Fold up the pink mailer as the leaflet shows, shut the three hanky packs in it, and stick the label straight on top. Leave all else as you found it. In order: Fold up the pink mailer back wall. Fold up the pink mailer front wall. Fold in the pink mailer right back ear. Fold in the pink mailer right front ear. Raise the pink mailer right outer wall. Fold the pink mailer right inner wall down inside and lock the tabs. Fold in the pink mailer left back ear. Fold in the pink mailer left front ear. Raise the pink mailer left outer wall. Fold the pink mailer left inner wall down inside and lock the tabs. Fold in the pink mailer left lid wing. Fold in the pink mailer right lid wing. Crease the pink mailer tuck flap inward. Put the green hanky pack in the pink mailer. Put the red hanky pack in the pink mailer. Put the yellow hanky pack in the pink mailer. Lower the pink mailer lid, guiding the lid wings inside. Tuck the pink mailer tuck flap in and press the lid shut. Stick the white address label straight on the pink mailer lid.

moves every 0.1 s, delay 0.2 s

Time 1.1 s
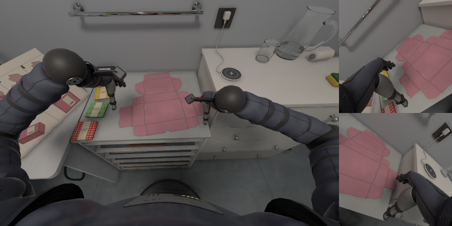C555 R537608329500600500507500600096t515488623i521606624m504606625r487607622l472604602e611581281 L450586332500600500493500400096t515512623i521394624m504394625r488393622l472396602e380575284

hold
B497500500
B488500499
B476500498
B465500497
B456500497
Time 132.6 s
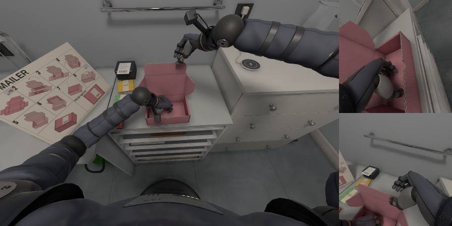C555 R508573367450586508493486599020t515529625i521564626m504564626r487566622l472568609e604537297 L491635345487598511414494450050t515486624i521421625m504421625r488420622l473419609e412606287

Rt500505500i500494500m500494500r500495500l500494500
R500501501t500505500i500493500m500494500r500495500l500494500
R500501500501500500500t500505500i500493500m500494500r500495500l500494500
R501501498507500501500t500505499i500494499m500494499r500495500l500494500e504503497 Li501491501
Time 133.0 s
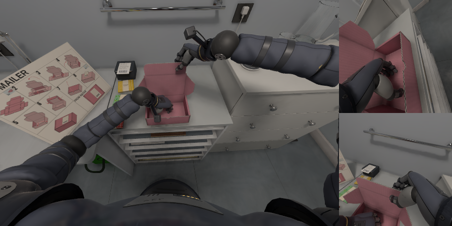C555 R508578366449586509493486599008t515534625i521557626m504557626r487560622l472561610e605539297 L491635344487598511414494450049t515486624i521421625m504421625r488420622l473419609e412606287

R501502497514500501500t500505500r500495500l500495500
R501503495518500501500t500504499i499495499m500498499r500491500l501492500
R501503494518500502500t501512496i499491497m500498499
R501504494518500502500t502519492i499486495m500495498 Li502491500
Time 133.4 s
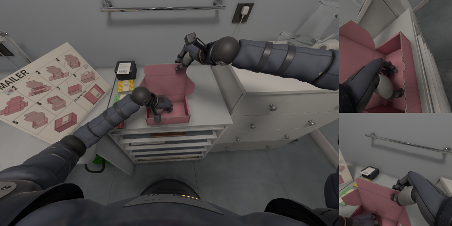C555 R508578365449583521493471596000t515537625i521553626m504552626r487554622l472554610e608544295 L491635344487599511414494450049t515486624i521421626m504421625r488420622l473419609e412606287

R501505494518500501500t502522491i499485494m500495497r501496498
R501507493518500502500i498485494m500495497r501496498l500499499e507532490
R501508493518500502500e505534489
R501509493518500502500m501496498r501498499e503536488
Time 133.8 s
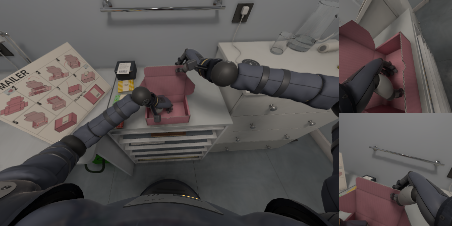C555 R508578362447573543493446584000t516538624i523553626m504550625r487548622l473549610e611557291 L491635345487598511414494450049t515486624i521421625m504421625r488420622l473419609e412606287

R501511494519501502500i498484493r501498499e501537487 Li502491500
R501513495519501501500
R501515496518500501500
R500518496518500502500
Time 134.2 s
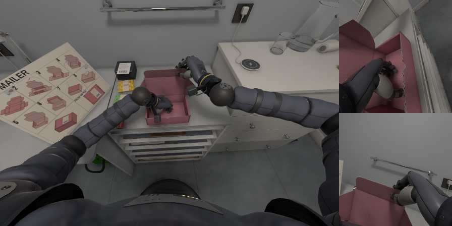C555 R509580359445557561495425566000t517539624i522553626m505550625r487548622l472549609e612572286 L491635345486598511414494450050t515486624i521420625m504421625r488420622l473419609e412606287

R500520497518501502500
R500522499517501502500t499520492i497483493l501499500e492532487 Li502492501
R500524501517500501500e491526490
R500524502517500501500t499519492m500494497r501494497l503498499e489522493
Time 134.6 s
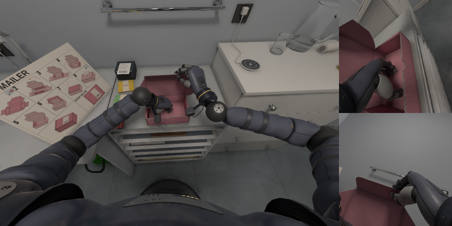C555 R509583357444536575497409541000t517540624i523553626m505552625r487550622l472550609e610586280 L490636345486598511414494450050t515486624i521420625m504421625r488420622l473419609e412607287

R499522503515500502500
R499516503509500501500t500522491i494488495m500495498 Li502492501
R499511503
hold
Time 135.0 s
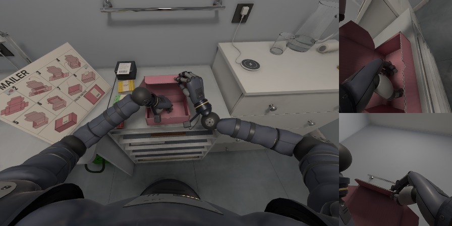C555 R509588356444515582499401517000t516537625i526548625m505551625r487551623l473550610e607592278 L491635345486598511414494450050t515486624i521420625m504421625r488420622l473419609e412606287

hold
Rt501518493i496491496m500497498r502494497l502499499
Rt500506498i499497499m500499499r501498499l501500500
Rt500499500i501501500m500501500r500501500l500501500
Rt500498500i502501500m500502500r500502500l500502500
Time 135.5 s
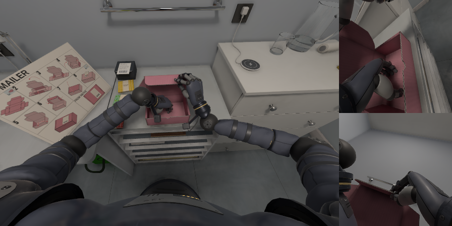C555 R509588356444514582498401515000t515537625i523549625m504552625r487552623l472551609e606592278 L491635345487598511414494450050t515486624i521421626m504421625r488420622l473419609e412606287

Rt500497500i502505501m500503500r500503500l501503500
Rt500496500i501506501m500504500r500504500 Li503492500
Rt500489500i500519499m500512500r500512500l501517500
Rt500485499i498525496m500512499r499520498l500521500
